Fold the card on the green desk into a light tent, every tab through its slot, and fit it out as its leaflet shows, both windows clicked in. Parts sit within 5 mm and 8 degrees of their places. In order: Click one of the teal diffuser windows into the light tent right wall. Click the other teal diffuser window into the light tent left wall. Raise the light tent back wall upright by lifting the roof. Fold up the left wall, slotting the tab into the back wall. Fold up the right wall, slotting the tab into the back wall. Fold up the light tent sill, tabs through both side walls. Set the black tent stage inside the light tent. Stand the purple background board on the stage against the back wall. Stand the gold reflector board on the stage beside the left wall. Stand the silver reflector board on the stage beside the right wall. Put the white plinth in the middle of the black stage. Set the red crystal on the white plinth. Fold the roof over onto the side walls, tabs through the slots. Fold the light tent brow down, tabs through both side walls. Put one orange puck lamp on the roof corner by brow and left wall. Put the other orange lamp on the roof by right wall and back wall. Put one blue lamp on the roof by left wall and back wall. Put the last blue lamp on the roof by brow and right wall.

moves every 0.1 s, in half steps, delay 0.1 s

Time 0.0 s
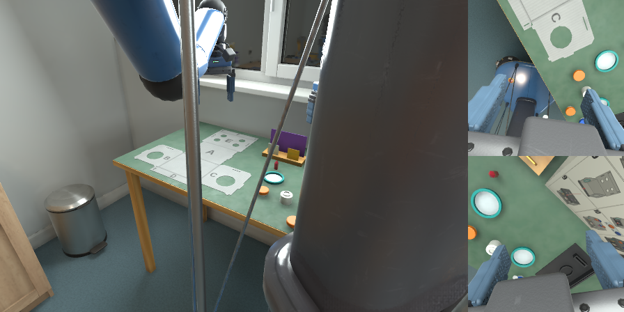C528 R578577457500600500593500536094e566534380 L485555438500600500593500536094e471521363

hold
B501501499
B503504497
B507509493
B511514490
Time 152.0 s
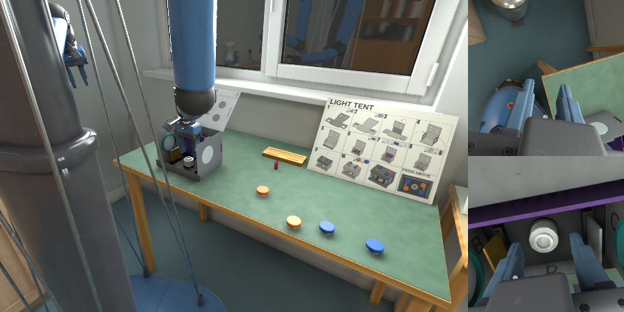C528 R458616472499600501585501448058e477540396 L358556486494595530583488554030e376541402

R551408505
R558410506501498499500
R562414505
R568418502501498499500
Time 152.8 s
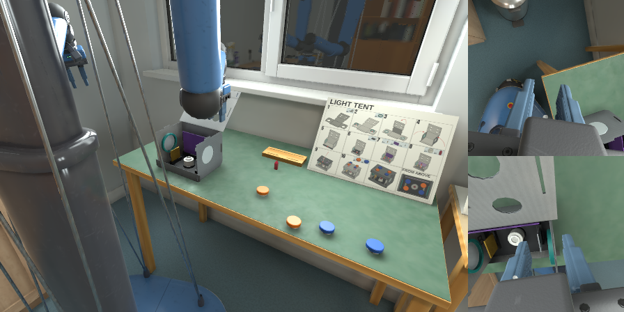C528 R487581473500600504587502451040e481540393 L358556486494595530583488554030e376541402

R603514492
R599536490500498497500
R593552490
R586564489500498497500
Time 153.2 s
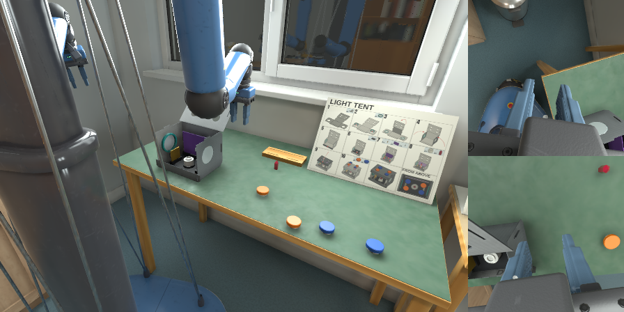C528 R509586471501600505588501452040e484540393 L358555486494595530583488554030e376541402

R582570488499498496500
R580574489497498497500
R579574491497496500500
R579570488496494501500
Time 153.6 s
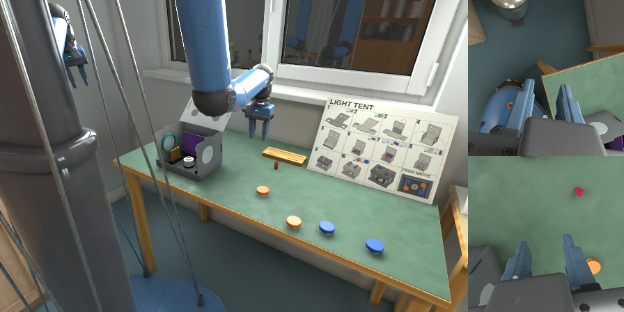C528 R526601469502600503588500453040e488540395 L358555486494595530583488554030e376541402

R576566488496494501500
R561552489499494501500
R544534492499496501500
R524516495
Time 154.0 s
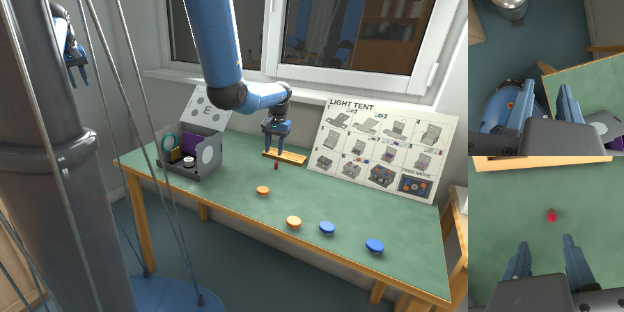C528 R541614467499600501591501458040e495537402 L359556486494595530583488554030e376541402

hold
hold
hold
R503516506499504499500
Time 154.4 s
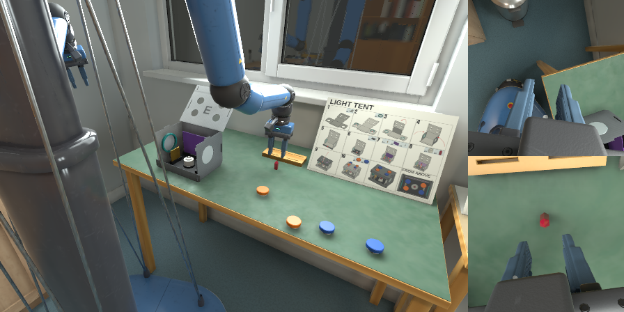C528 R543615466499600501591501458040e497537404 L358556486494595530583488554030e376541402

R507534513499508499500
R507538513500508500500
R504536510501508499500
R503532506
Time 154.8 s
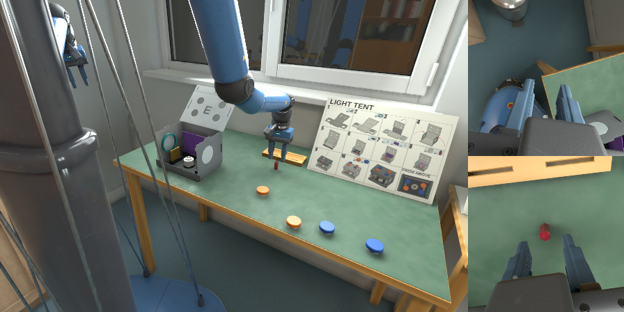C528 R544622469500600500588500453040e500535407 L358556486494595530583488554030e375541401

R503526503
R500524500500500500500
R500522500
R500514500
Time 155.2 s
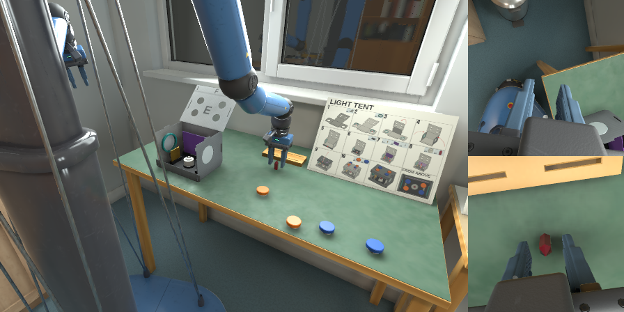C528 R544629469500600500588500452040e503533412 L358555486494595530583488554030e375541401

hold
hold
R499498499500500500460
hold
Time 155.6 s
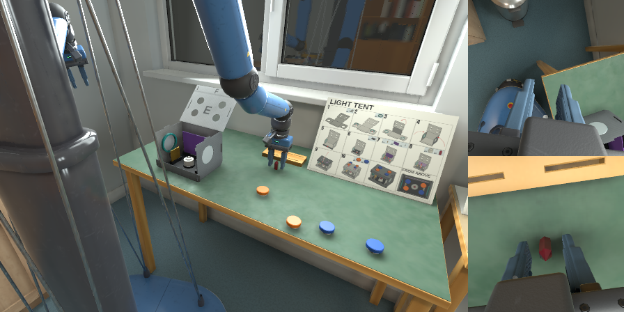C528 R544629469500600500588500452040e503533412 L358556486494595530583488554030e376541402

hold
hold
hold
hold
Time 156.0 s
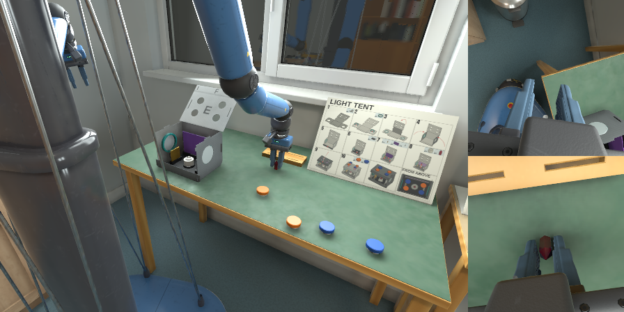C528 R544629469500600500588500452014e503533412 L358556486494595530583488554030e375541401

hold
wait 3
R500478500
R493456501
R467442499499500499500
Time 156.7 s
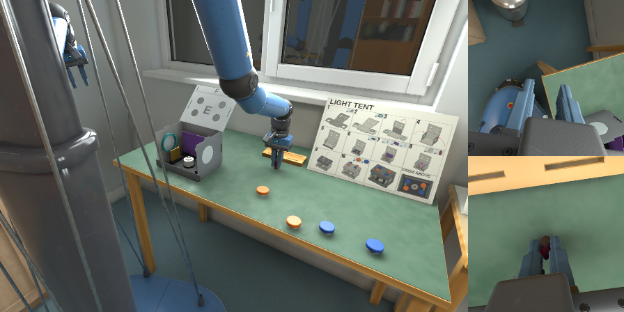C528 R544627469501600500588500452012e502533411 L358556486494595530583488554030e375541401

R442434499496498499500
R425432499496496499500
R418436501
R414440500497498500500
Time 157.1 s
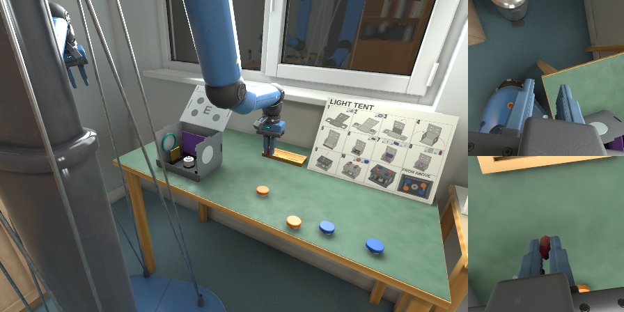C528 R533613469502600499588498453012e493538403 L358555486494595530583488554030e376541402

R414440500496500501500
R412442498
R408446497
R405450497499502501500
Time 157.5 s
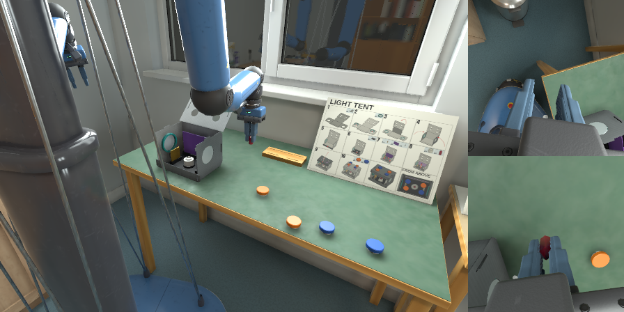C528 R515600469502600497588496453012e486540396 L358556486494595530583488554030e376541402

R404456498
R400464500499502501500
R397472500499504504500
R397484503500504503500
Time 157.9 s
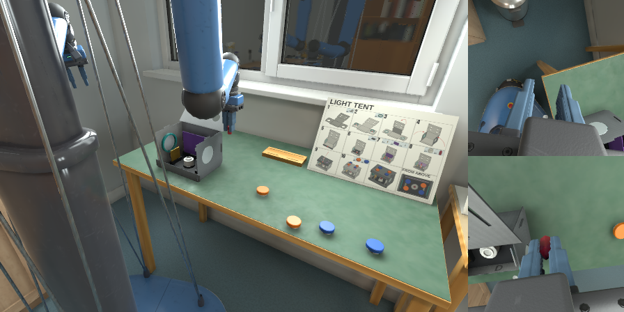C528 R494591469503600496588496452012e482540392 L358555486494595530583488554030e376541402

R395498504500504503500
R395510507503506503500
R398524507504506501500
R412542507504504501500
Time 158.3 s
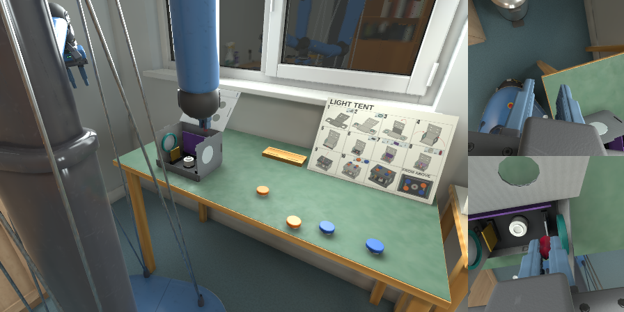C528 R469590470501600498586498449012e479540393 L358556486494595530583488554030e376541402

R429558506504502501500
R459572505503502503500
R484578502
R497568500
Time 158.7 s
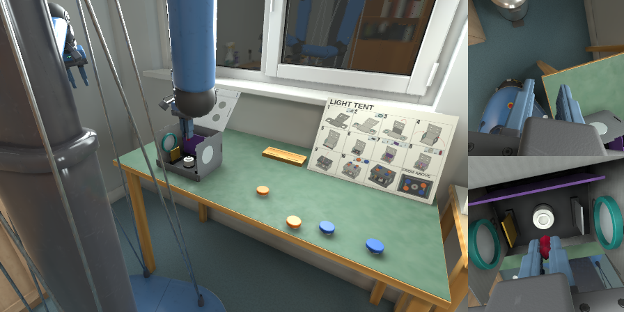C528 R456604471501600499585499447012e477540395 L358556486494595530583488554030e376541402

R500550500
R500526500
R499508499
hold
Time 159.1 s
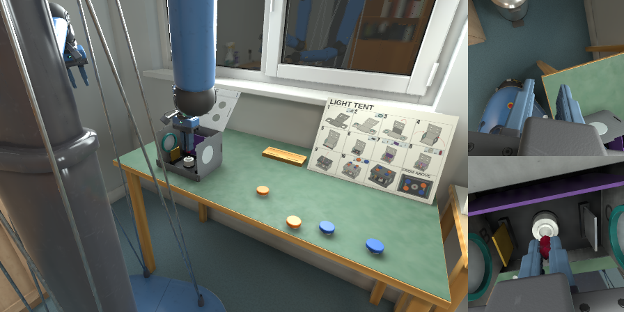C528 R456613471500600500585500447012e477540396 L358556486494595530583488554030e376541402

hold
R500512500
R501526499
R501528499
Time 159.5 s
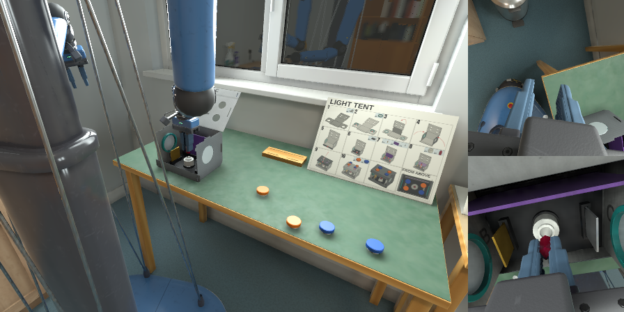C528 R456614471500600500585500447012e477540396 L358556486494595530583488554030e375541401

R500522500
R500518500
R500514500
hold
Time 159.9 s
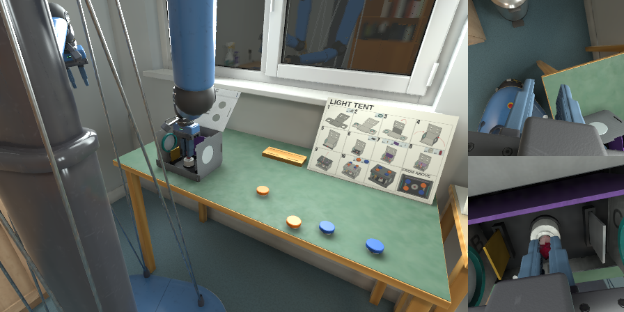C528 R456620471500600500585500447012e477539397 L358556486494595530583488554030e376541402

hold
hold
R500502500500500500521
hold
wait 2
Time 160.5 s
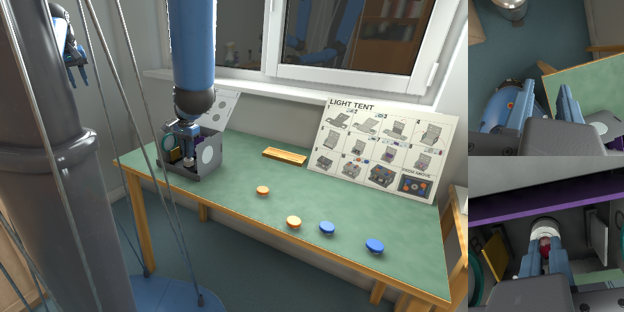C528 R456620471500600500585500447012e477539397 L358555486494595530583488554030e376541401

hold
R500498500
hold
hold
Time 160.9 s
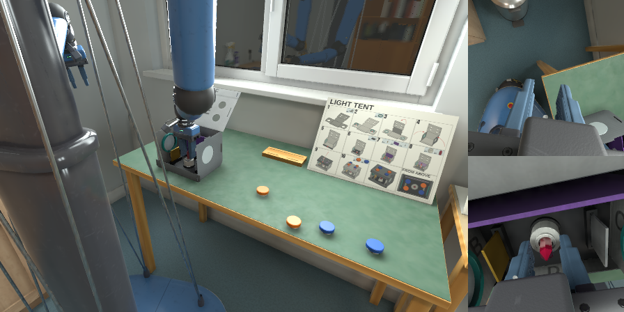C528 R456620471500600500585500447033e476539397 L358556486494595530583488554030e376541402

hold
R500480500
R500456500500500500466
R500430500
R499412501
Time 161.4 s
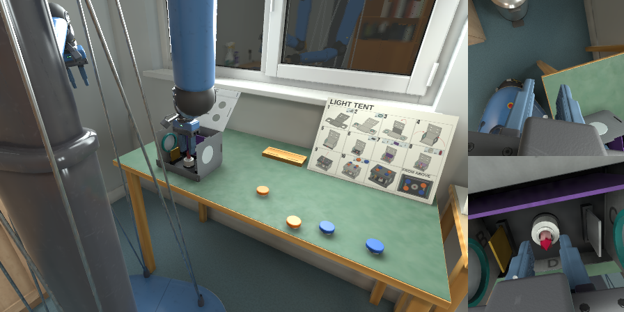C528 R456614471500600500585500447033e477540396 L358556486494595530583488554030e376541402

R497404503501500499500
R499400504503500500500
R499400504
R499408504
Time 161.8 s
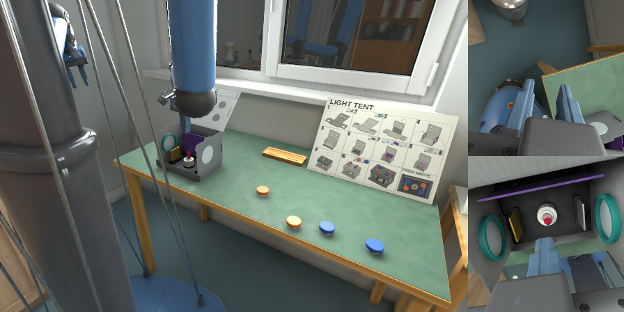C528 R456592472500600502585501447000e477540394 L358556486494595530583488554030e376541402

R499428504500500500500
R499450501
R499474501
hold
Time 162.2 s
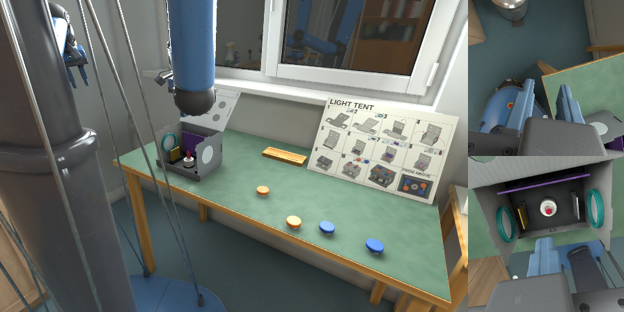C528 R455578472500600502585501447000e477540396 L358556486494595530583488554030e376541402

hold
hold
B500500499
B499500491
B497500476
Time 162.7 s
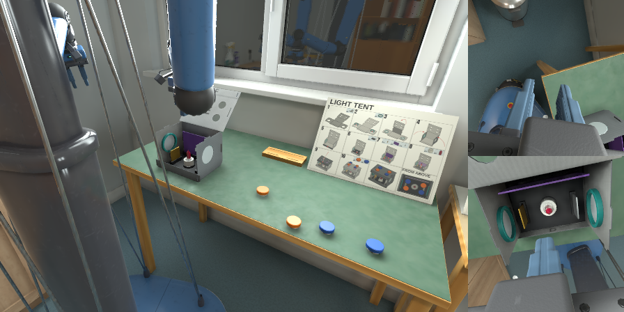C528 R456578472500600502584501446000e477539396 L360556487494595530584488553030e376541402

B495501460
B494502447
B492502438
B492502434
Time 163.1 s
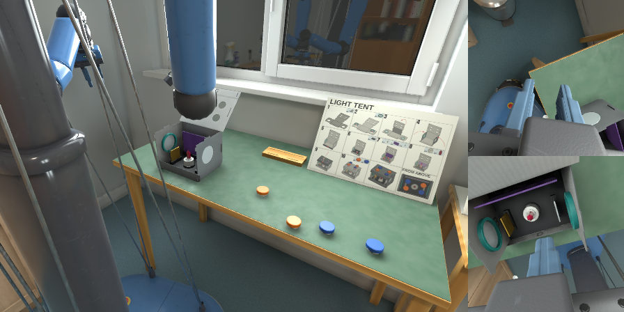C528 R470578464500600502575501434000e479539386 L377556493499595531591488540030e380541406

B492502436
B493502442
B494501453
B497501468
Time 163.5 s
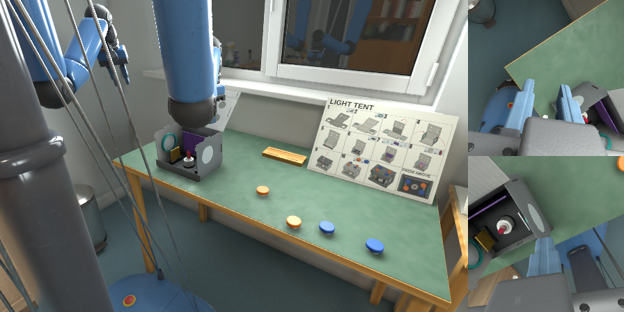C528 R483578452501600502564501423000e479539375 L395555496504595531596488524030e384541410

B499500485
hold
hold
hold
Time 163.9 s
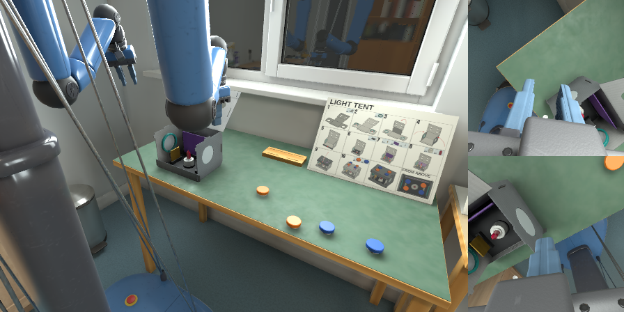C528 R486578449501600502560501420000e479539371 L400556497505595530597488520030e386541412

hold
hold
R504510506504496506500 L510514502498504495470
R509522515510492513500 L524532506494510489500
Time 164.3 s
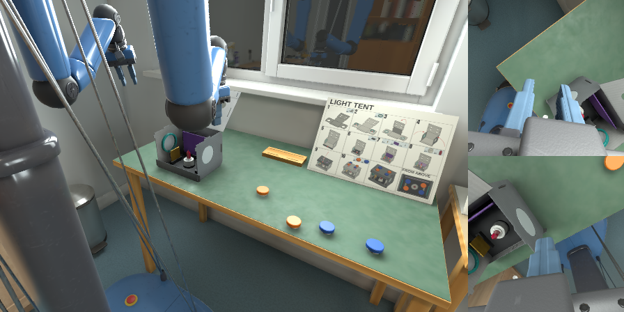C528 R486578450500600503561502421000e479539371 L401556497506595530597488520030e386541412

R514534523515488520500 L536550511492516483500
R518544529518484523500 L546562514492518479500
R517546531520484524500 L549568513491520476500
R514544532522484525500 L548566510489520476500
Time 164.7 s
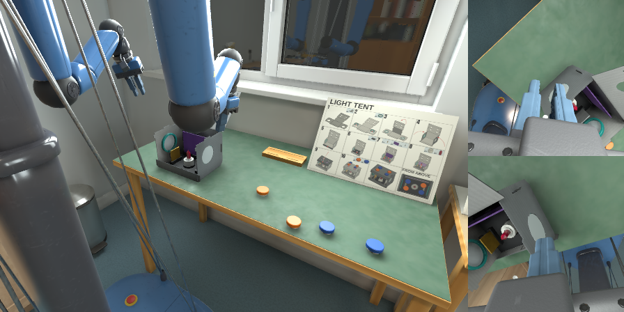C528 R489588456481597515567523430000e481540370 L410570500524595521596474508003e386541413

R510540533524484526500 L547562507489520476500
R508538532524486526500 L545560506490520474500
R507536529524486526500 L545558506490520472500
R506532527524486526500 L544556504490518474500
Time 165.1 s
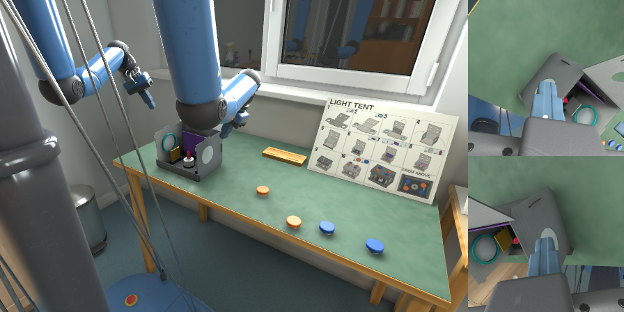C528 R491597463460588528567548444000e485539373 L421584501545589507589456497000e387541418

R505526524524488526500 L542554503491518474500
R502522520523490523500 L542554503491518474500
R502516516518492519500 L542552503491518474500
R502510510513494514500 L540550502491518474500
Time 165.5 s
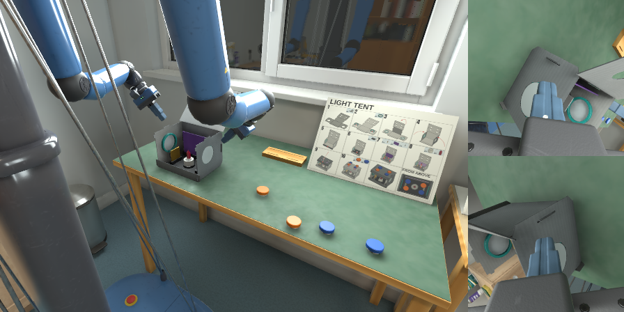C528 R492601467445575536562566457000e488538377 L429594502559580496580441490000e387540424

R500504504 L532540501494514480500
L522526501496508485500
L512512498
hold
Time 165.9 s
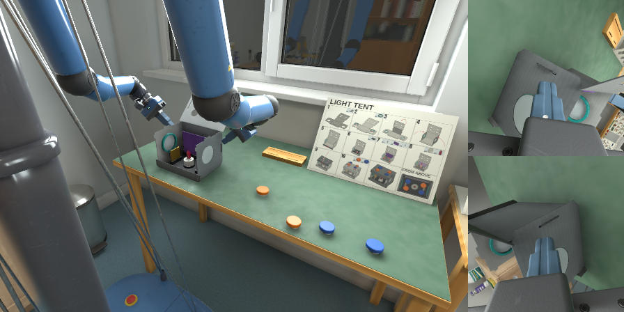C528 R492602468441571538559571461000e490537379 L436602502569571486569429486000e388538434

L501498498500500500500
hold
R499500502 L500500500
R491500507 L509502495500502500500
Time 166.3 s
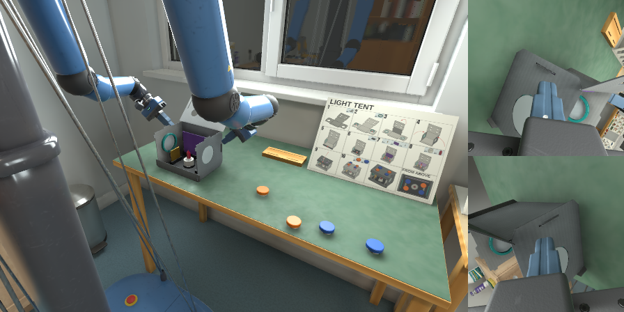C528 R492602468441571538560570461000e490537379 L436602502569571486569429486000e388538434

R483500510502498501500 L518502488
R483500510 L519500486
R485500509 L516498489
R488498508 L514498493
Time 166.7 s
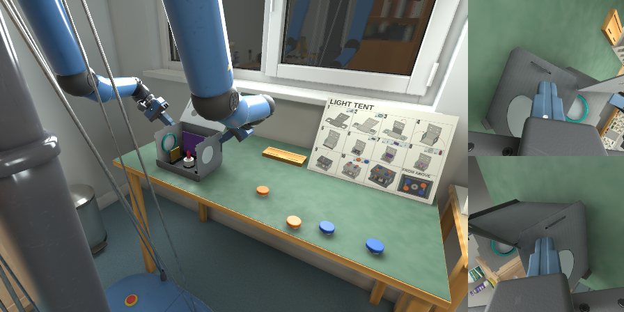C528 R488603471440570538560571463000e490536380 L440603500569571486569429485000e389539432

R491498505 L509500495
R497500503
L503500499
hold
hold
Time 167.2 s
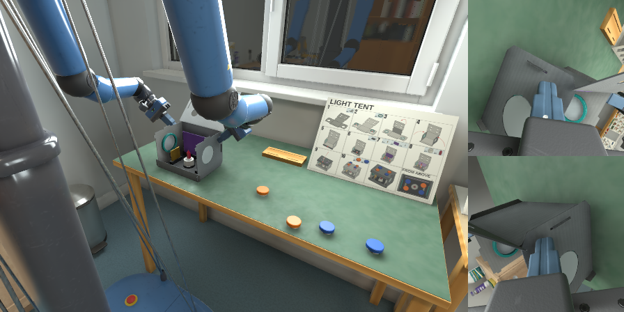C528 R487602471440570538560571463000e490536380 L441602499569571486569429485000e389539432

R518498488500502500500 L489500506
R537492481498504499500 L478500515
R537464494488512497500 L475498517
R527434514479520493500 L477500514
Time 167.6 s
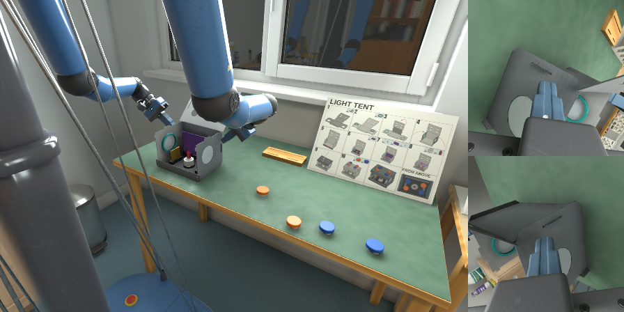C528 R492601469441571538559570460000e490537379 L438602501569571486569429485000e389539433

R518424529475526491500 L484500506
R513428536477528492500
R508434543480530491500
R504442545480530491500
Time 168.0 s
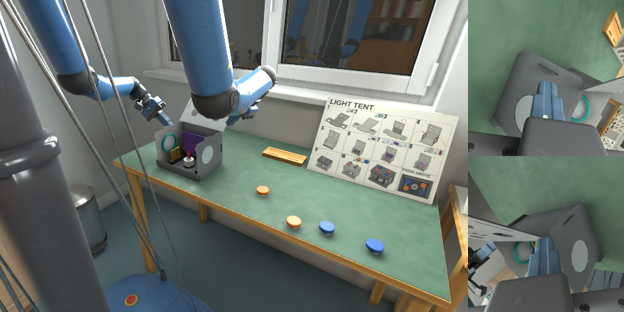C528 R496585476454581536552558437000e490536381 L435602503569571486569429485000e388538435

R499444552483532495500
R496448555485534494500
R491452555485534494500
R487456555487534494500
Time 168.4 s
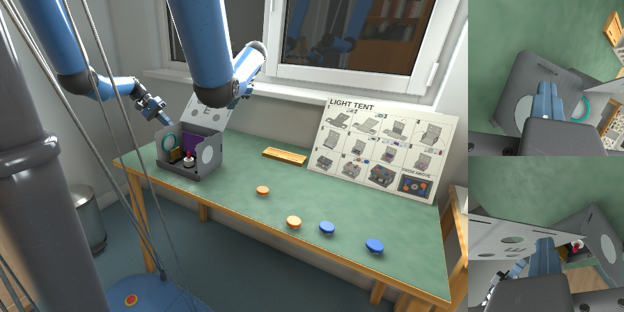C528 R496572489469589534535544417000e490532393 L435603502569571486569429485000e388538434

R484462556490534493500
R482466556490536493500
R481468553491536496500
R480472550493536497500
